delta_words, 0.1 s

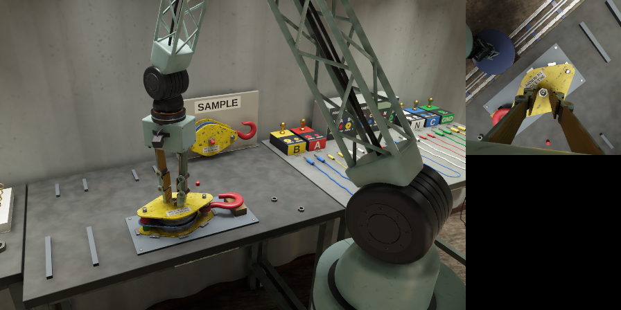R -163 589 932, 0 100 0, -92 0 40, 34. Camera 694, 0 44 90, 100 -1 0

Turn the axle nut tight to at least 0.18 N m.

R right 0 ccw 21
